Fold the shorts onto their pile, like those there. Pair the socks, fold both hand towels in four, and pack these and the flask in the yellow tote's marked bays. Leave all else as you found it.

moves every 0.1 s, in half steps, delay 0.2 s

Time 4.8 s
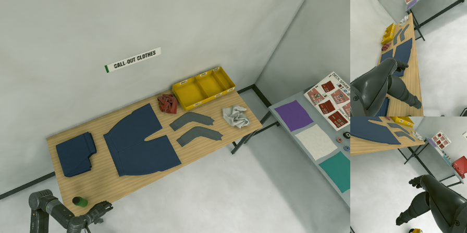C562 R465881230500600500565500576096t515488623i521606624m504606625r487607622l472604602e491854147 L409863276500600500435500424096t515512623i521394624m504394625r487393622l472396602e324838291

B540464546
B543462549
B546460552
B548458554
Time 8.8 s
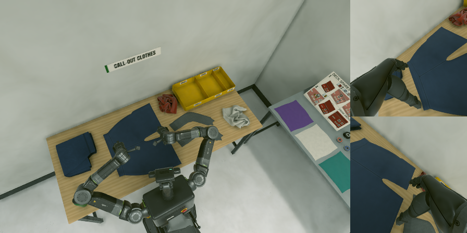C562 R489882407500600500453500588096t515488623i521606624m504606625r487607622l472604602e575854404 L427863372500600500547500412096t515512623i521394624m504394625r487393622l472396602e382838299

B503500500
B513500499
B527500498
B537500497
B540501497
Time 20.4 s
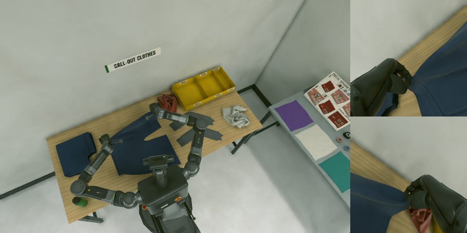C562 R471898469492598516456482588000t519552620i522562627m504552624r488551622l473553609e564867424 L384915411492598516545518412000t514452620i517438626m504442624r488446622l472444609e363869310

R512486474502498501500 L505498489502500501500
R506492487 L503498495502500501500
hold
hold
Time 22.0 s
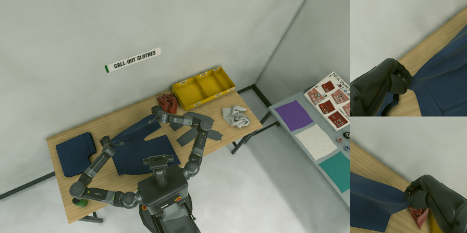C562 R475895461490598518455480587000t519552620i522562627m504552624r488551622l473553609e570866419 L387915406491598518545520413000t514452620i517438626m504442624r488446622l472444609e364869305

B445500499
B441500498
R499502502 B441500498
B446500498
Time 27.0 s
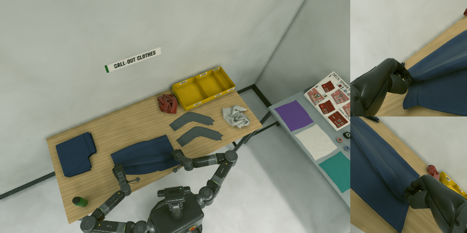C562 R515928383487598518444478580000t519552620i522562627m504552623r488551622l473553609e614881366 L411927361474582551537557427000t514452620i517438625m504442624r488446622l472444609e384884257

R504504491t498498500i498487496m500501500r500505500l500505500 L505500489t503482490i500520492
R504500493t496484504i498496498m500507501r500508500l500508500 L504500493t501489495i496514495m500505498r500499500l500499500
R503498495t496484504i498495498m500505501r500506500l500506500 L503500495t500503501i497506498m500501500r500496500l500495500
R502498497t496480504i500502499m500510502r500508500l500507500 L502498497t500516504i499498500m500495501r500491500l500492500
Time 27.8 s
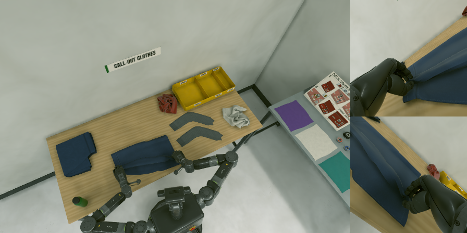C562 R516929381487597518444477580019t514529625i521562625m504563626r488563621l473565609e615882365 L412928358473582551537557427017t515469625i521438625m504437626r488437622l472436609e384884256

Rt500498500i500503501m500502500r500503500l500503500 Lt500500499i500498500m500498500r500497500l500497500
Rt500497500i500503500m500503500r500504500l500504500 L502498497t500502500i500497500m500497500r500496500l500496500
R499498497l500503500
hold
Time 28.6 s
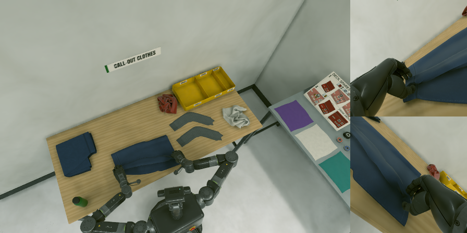C562 R516929381487597518444477580027t515526624i521568625m504568626r487569622l473571609e615882365 L412928358473582551537557427027t515474625i521432625m504432625r488431622l472429609e384884256

Rt500498500i500502500m500502500r500502500l500502500 Lt500502500i500498500m500498500r500499500l501498500
R501498498t500497500i500503500m500503500r500503500l500503500 Lt500503500i500497500m500497500r500497500l501496500
L501496498l500497500
hold
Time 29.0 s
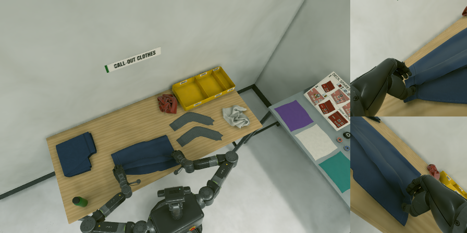C562 R516929381487597518444477580034t515523624i521572625m504571626r487572622l472574609e615882365 L412928358473582551537557427033t515477625i521429625m504429625r488428622l473426609e384884256

Rt500498500i500502500m500502500r500502500l500502500 Lt500502500i500498500m500498500r500499500l500499500
Lt500502500r500499500l500498500
Lt500502500r500499500
R501498498
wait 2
R498490499498502499500t500498500i500502500m500502499r500502500l500502500 L502490501497500498500t500502500i500498500m500498500r500498500l500498500
R497482501495504497500t500497500l500503500e488486511 L502482504492502494500t500503500
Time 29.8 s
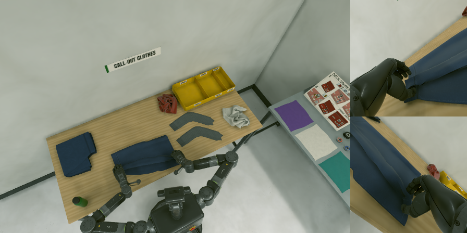C562 R516929381487597518444477580040t515520624i521574625m504574626r487575622l472577609e615882365 L412927358473582551537557427039t515480624i521426625m504426625r488425622l472423609e384884256

R494474501493504496500t501495500i500504500m500504500r500504500l500505500e483480515 L504472508487504494500t500505500i500496500m500496500r500495500l500496500
R492470504493506496500t501497500i500502500m500502500r500502500l500502500 L505468511483504493500t500502500i500498500m500498500r500498500l500498500
R488468504492508494500t500494500i500506500m500506500r500506500l500506500 L508466513481506492500t500506500i500494500m500494500r500494500l500494500
R485468504490510493500t500498500i500502500m500502500r500502500l500502500 L510466514479506491500t500502500i500498500m500498500r500498500l500498500
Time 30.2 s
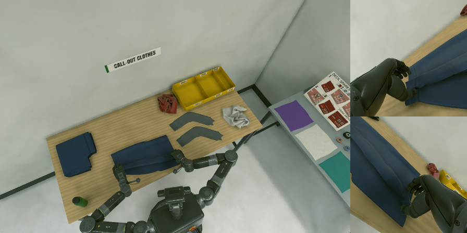C562 R515926381489598515446481582047t515516624i521578625m504577625r487578622l472581609e612879368 L413924359477586545538551423046t515484624i521423625m504422626r488422622l472420609e384880257

R482470505490510493500t500493500i500506500m500507500r500507500l500506500 L513470513478506490500t500507500i500494500m500494500r500494500l500494500e501464524
R481476504490510493500t500498500i500502500m500502500r500502500l500501500 L514474512478506490500t500502500i500498500m500498500r500498500l500499500e501464524
R479484503490510493500t500493500i500507500m500507500r500507500l500506499 L514482512478506490500t500507500i500493500m500494500r500494500l500494499
R476490501487512494500t500498500i500502500m500502500r500502500l500501500 L518490512476508489500t500502500i500498500m500498500r500498500l500499500
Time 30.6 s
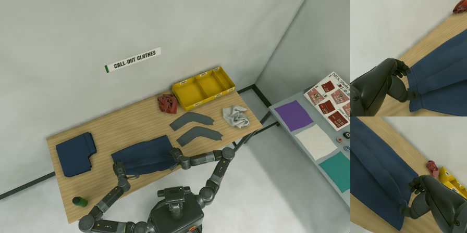C562 R512919382495600508452491587059t515510624i521583625m504584625r487584622l472587609e604876373 L416917362486594530537534413058t515489625i521417625m504417626r488416622l472414610e384873262

R470494502484512494500t500493500i500506500m500506500r500506500l501503500 L522494514473508490500t501507500i500494500m500493500r500493500l501497500
R463496502484514494500t500498500i500502500m500502500r500502500l501499501 L524498514472510491500t501503500i500498500m500497500r500497500
R456498502484516494500t500493500i500507500m500507500r500507500l500506498 L529500514471510490500t500507500i500493500m500493500r500493500l500494498
R452500500483516493500t500498500i500502500m500502500r500502500l500503499 L531500515471510490500t500503500i500497500m500497500r500497500l500496499
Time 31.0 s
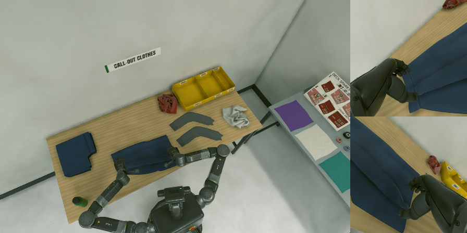C562 R507918383499600499459501591069t515505624i521588625m504588625r487589622l472590609e593874378 L419917364494599515534516407068t515495625i521412626m504411626r488411622l472411609e385869270

R453502498483514493500t500493500i500507500m500507500r500507500l500507497 L530502513471510493500t500507500i500493500m500493500r500493500l500493497
R456502497483514493500t500497500i500502500m500503500r500503500l500503499 L528504512471510493500t500504500i500497500m500497500r500497500l500497499
R462502496484516494500t500493500i500507500m500507500r500507500l500507497 L527508510471510490500t500508500i500492500m500492500r500493500l500494497e522486550
R469504496484514494500t500497500i500503500m501503500r500503500l499504498 L522512510472510491500t500503500i500496500m500496500r500496500l500497499
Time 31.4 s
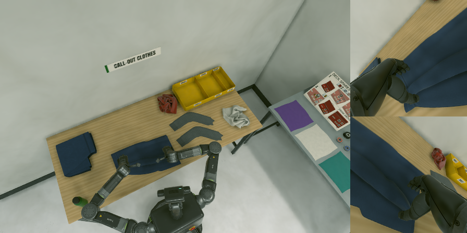C562 R497919382504599486469515594081t515499624i521595626m503594625r487595622l473594607e579874382 L426918366500600493528493404081t515501625i521405626m504405626r488404622l473404607e389866281

R482514495488510497500t500493499i500507499m501507500r500507500l499506497 L517518504480506494500t500507499i500493499m500492500r500492500l500494497
R492524497494506498500t500493499i500507499m500508500r500508500l500506497 L510524499489504498500t500506498i500494498m500493499r500493500l499494497
R499530494l500505497 L507532497496502499500
R501532496 L504532498
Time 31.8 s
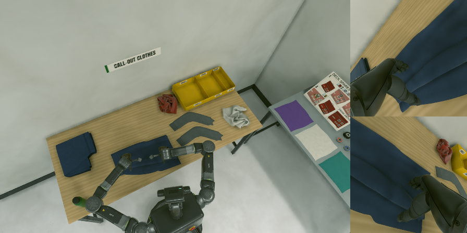C562 R491922381505597475479526594096t515491624i521603625m504603625r487604622l472602603e572876383 L430922367505597475521475406096t515510624i522396625m504396626r487395622l472397603e392865288

R502520497500500500500 L501520498
L501506498
R501498498
hold
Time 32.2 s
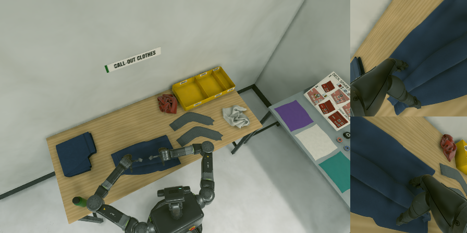C562 R491927381506597475479526594096t515488623i521606624m504606625r487607622l473602604e572878382 L430927367505597475520474406096t515512623i522394624m503393625r487393622l472396602e392868288

hold
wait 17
R503498492 L503498492
R504498486 L504498486
R506498480 L504498479
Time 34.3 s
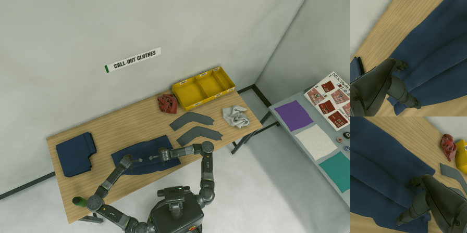C562 R491927381505597475479526594096t515488623i521606624m504606625r487607622l473602604e572878382 L430927367505597475520474406096t515512623i522394624m503393625r487393622l472396602e392868288

R507498476 L505498474
R507498471 L505498470
R508498467 L509498468
R508498467 L508498467
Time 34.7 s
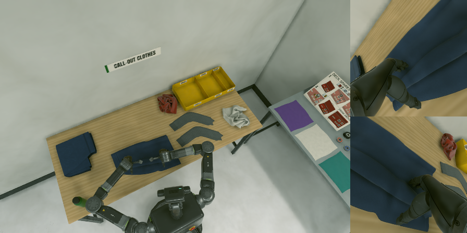C562 R492927376505597475479526594096t515488623i521606624m504606625r487607622l473601604e572878382 L431927363505597475521474406096t515512623i522394624m503393625r487393622l472396602e390868285

R508498467 L508498467
R508500467 L508498467e493494481
R508500467 L509498468
R508498467 L508498467
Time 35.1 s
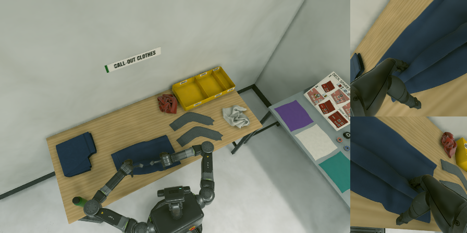C562 R493927370505597475479526594096t515488623i521606624m504606625r487607622l473601604e571879382 L433927356505597475521474406096t515512623i522394624m503393625r487393622l472396602e388868280

R508498467 L508500467
R507498468 L508498469
R506500473 L508498474
R507500478 L507498478
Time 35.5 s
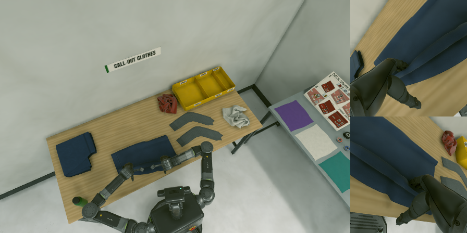C562 R495927362505597475479526594096t515488623i521606624m504606625r487607622l473601604e570879382 L434927349505597475521474406096t515512623i522394624m503393625r487393622l472396602e387868276

R506498484 L504498483
R504498491 L502498489
hold
R501498498
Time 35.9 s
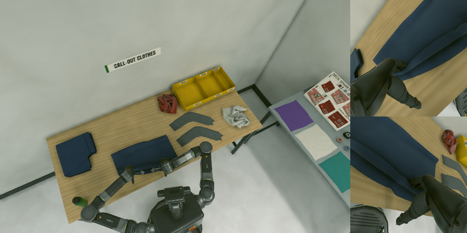C562 R496927359505597475479526594096t515488623i521606624m504606625r487607622l473601604e569879382 L435927345505597475521474406096t515512623i522394624m504393625r487393622l472396602e386868274

R501498498 L503498499
hold
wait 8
R504498486e496484502 L504498486
R508500474e491472503 L506498473
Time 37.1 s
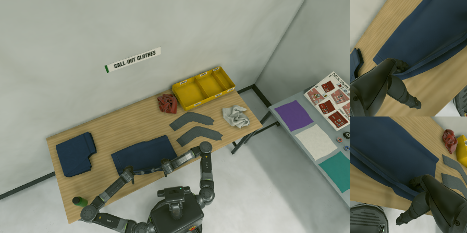C562 R496927359505597475479526594096t515488623i521606624m504606625r487607622l473601604e569879382 L435927345505597475520474406096t515512623i522394624m504393625r487393622l472396602e386868274

R508498462e486478503 L508498462
R510498456e483480501 L509498458
R512498457e481474499 L512500457
R510496463i500499500m500499500r500499500l499502499e483476501 L511496462t500498501i499502501m501502501r500502500l500501500
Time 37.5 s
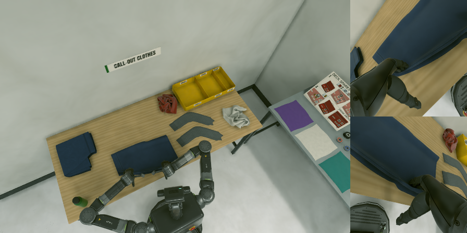C562 R497927352505597475479526594096t515488623i521606624m504607625r487607622l473601604e566874383 L436927339505597475521475405096t515512623i522394624m504393625r487393622l472396602e385868269

R507480471l499503499e483466501 L508480469t500500501i500501500m500501500r500500499l501500500
R506462480500498500500t500502501i500498501m500497500r500497500l500501500e489448498 L506460480t500498501i500503501m500503500r500502500l500501501
R504454491503494502500e498450496 L503452488503500499500r500502500
R501452498506490502500t500504501i500496501m500497500 L502452494506500502500t500496501i500501500m500503500r500503500
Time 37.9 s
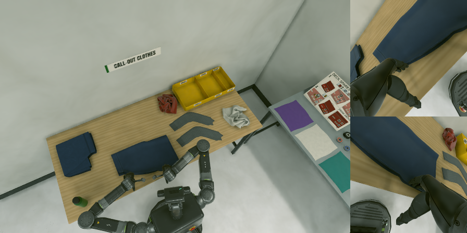C562 R499923346506597475479525594096t515489623i521605624m504605625r487605622l472603603e563866383 L438924332505597475521474406096t515511623i521398625m504395625r487394622l472396603e384867265

R499454504506490502500i500496501r500494500l500497502 L498454499506500502500t500494502i500499500m500501501r500503500l500502501
R497454508506490502500t500513503i499491502m500495501 L498454503506500502500t500487503i500501501m500503501r500505500l500504502e501478491
R496456514508488503500t500504500i500497500m500495500r500498500 L497456505507500500500t500497500i500499499m500505500l500502501e502476489
R494458516508488503500t501508502i500497501m500497500r500497500l500498501 L497458505508500503500t500499499i500501499r500505500e499482490
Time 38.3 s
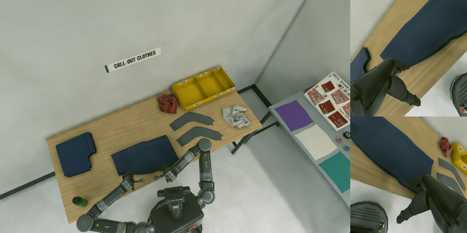C562 R498913347506598481471520594086t515498626i521597627m504600626r487599622l472599605e564859382 L437913332504598480521480404086t515501626i521401626m504399626r488400622l472400605e384863262

R493458522507490504500t500494499i500503499r500499500l499500500 L496458509508500503500i500502499m500504499
R491456528507490504500t500499499i500499499m500495500r500496500l500498501 L494456513508500503500t500498499i500504500m500505500r500505500l500502501
R490458534506488502500t500498499i500499499r500496500l500498501 L491458518506500502500t500497500i500505500m500505500l501505503
R488460540506488502500t500503499i500498499m500495500 L488458521506500502500t500492501i500504501r500504500l501507503
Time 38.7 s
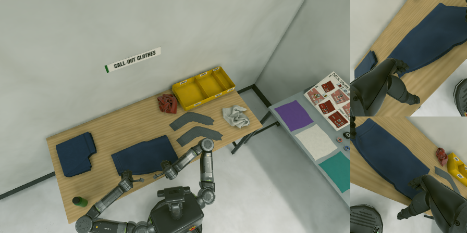C562 R496904352505599486463514592084t515497625i521596626m504595625r487596622l472597606e568855381 L436904335503599486521486403081t515501624i521405626m504405625r488406622l472401605e384860261

R488464543508490503500i500496500m500496500r500496500l500496502 L488462526506500502500t500498500i500501500m500502500r500502500l500499499
R488468543508492503500t500503500i500495500m500496500r500496500l500496502 L488468526506500502500t500499500i500501500r500503500l500499500
R490474537505494503500t500504500i500495500 L490474522504500501500t500491500i500505500m500503500l499501500
R493480529503494502500t500504500 L492480519504500501500t500500499i500500499
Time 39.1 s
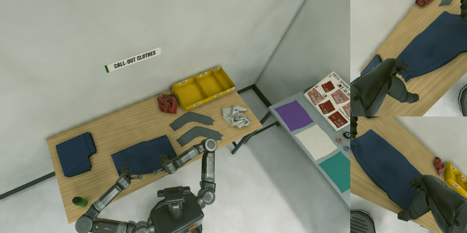C562 R493898361505599491457510590077t515500625i521592626m504591625r487591622l472593608e572853380 L433898340502599489521489403075t515497625i521407626m504408625r488409622l473406607e385858262

R497488515 L498488511t500498500i500501500l500502501
Rt500506500i500496500m500498500 Lt500503500i500501500
Rt500501500i501500500m500499500 L501498498i500502500
Rt500499500i500501500m500501500
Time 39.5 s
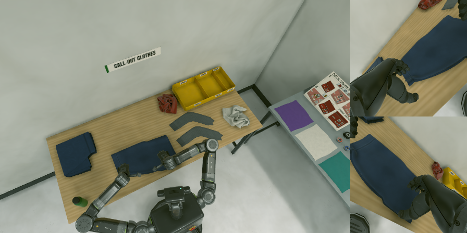C562 R492895365504600492454509588067t515506625i521587625m504589625r487590622l472591609e573852380 L432895342502600491521491403070t515495625i521410626m504410625r488410622l472408608e385857263

Rm500501500
hold
B503500500
B513500501
B527500502
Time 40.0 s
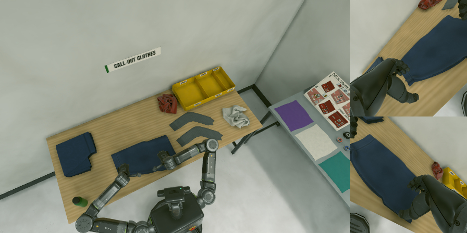C562 R492895365504600492454509589070t515504625i521589625m504589625r487590622l472591609e573852381 L432895342502600491521491403070t515495625i521411625m504410625r488410622l472409608e385857263

B539501502
B548501502
B552501503
B552501503
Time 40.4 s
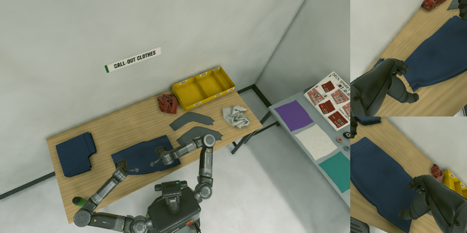C562 R484895378504600492454509588070t515504625i521589625m504589625r487590622l472591609e565853395 L424895356502600491522491403070t515495625i521411625m504410625r488410622l472409608e378857276

B546500502
B537500502
B524500502
B510500501
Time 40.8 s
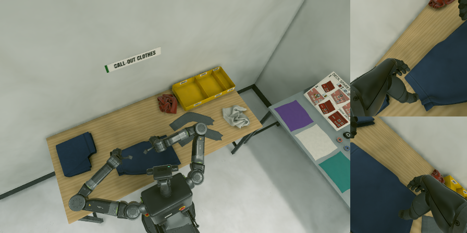C562 R473896398504600492453509588070t515504625i521589625m504589625r487590622l472591609e555852413 L413896375502600491523491403070t515495625i521411625m504410625r488410622l472409608e368857293

hold
hold
hold
hold
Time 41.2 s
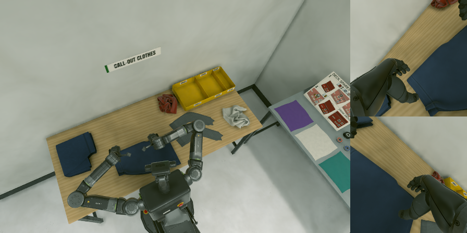C562 R473895397504600493453508588070t515504625i521589625m504589625r487590622l472591609e553852415 L413895374502600492523492403070t515495625i521411625m504410625r488410622l472409608e367857294

hold
hold
hold
hold
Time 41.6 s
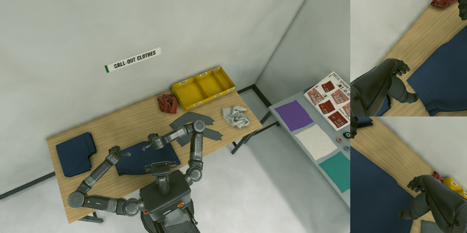C562 R472895399504600492453509588070t515504625i521589625m504589625r487590622l472591609e553853415 L413896375502600491523491403070t515495625i521411625m504410625r488410622l472409608e367857295

R501498498
R499502497494502501500
R498504492488506504500
R499504487481510507500e506504499
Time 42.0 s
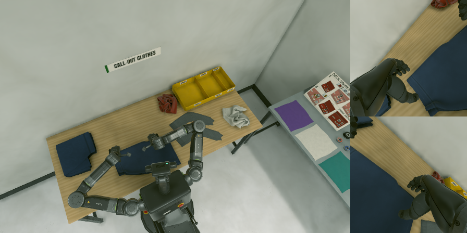C562 R472896398503599489454511588070t515504625i521589625m504589625r487590622l472591609e553853415 L413895375502600491523491403070t515495625i521411625m504410625r488410622l472409608e367857295

R498504482476514508500e507506500 L503498499
R494502477468518508500e506508502
R492502473463522509500e506510502
R488498471455528511500e513510502
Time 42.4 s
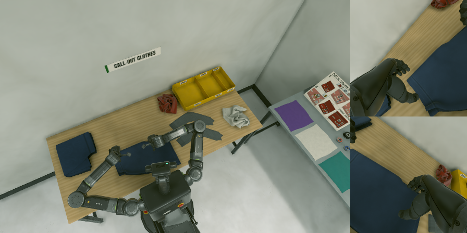C562 R471897393496595470463526589070t515504625i521589625m504589625r487590622l472591609e555854415 L413896375502600491523491403070t515495625i521411625m504410625r488410622l472409608e367857295

R488494468449532512500e516512501
R484486466442536512500e513518502
R480478465436542510500e513518502
R476466467431546510500e514514500
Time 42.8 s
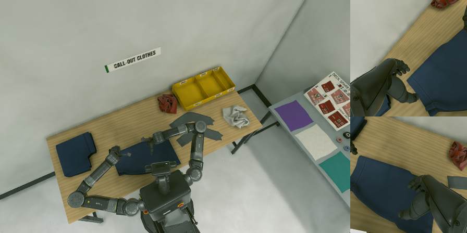C562 R467895386480580443479553582070t515504625i521589625m504589625r487590622l472591609e557857416 L413895375502600491523491403070t515495625i521411625m504410625r488410622l472409608e367857295

R474456471425550508500e517516499
R471446476419550506500e519520501
R468434479415550506500e517518499
R463426483412546506500e514520500
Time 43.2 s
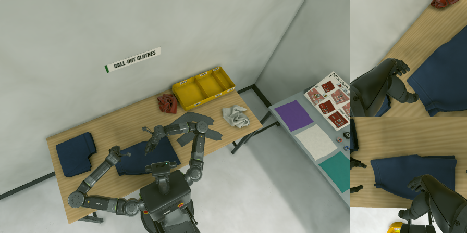C562 R459883378448533421500592539070t515504625i521589625m504589625r487590622l472591609e560860416 L413896375502600491523491403070t515495625i521411625m504410625r488410622l472409608e367857295

R462418485411540508500e507520500
R459416490410534510500e509520501
R456414497410532510500e502516501
R453420512411534508500e499516502 L501498498
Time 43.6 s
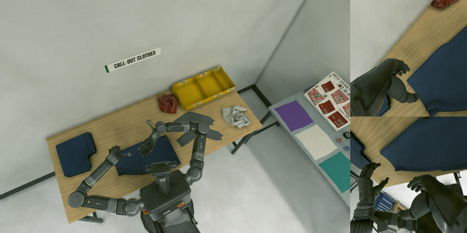C562 R449864376426481436498597474070t515504625i521589625m504589625r487590622l472591609e562864416 L413895375502600491523491403070t515495625i521411625m504410625r488410622l472409608e367857295

R453428531410538505500e499518502
R455444554411540501500e499518502
R457460572411542494500e499516502
R461480584411544486500e499512502
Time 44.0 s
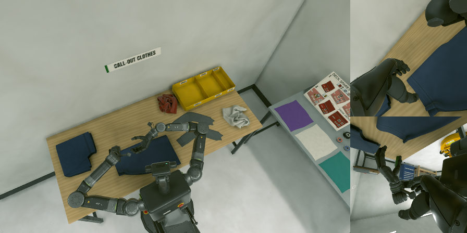C562 R440850385415453476484567427070t515504625i521589625m504589625r487590622l472591609e562866416 L413895375502600491523491403070t515495625i521411625m504410625r488410622l472409608e367857295

R465496592408546480500e494508501
R472508592406544476500e494500501
R481518586405544473500
R489530574406542469500
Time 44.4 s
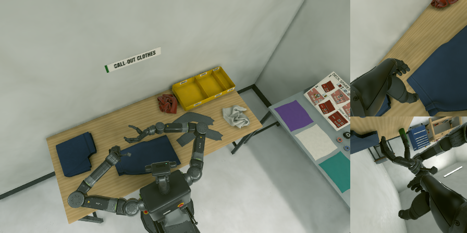C562 R432849406411469533462513409070t515504625i521589625m504589625r487590622l472591609e561867416 L413895375502600491523491403070t515495625i521411625m504410625r488410622l472409608e367857295

R498540561407538467500
R507550543411536467500e491480499
R516558527417536466500e493488500
R524562511421534464500e493488500
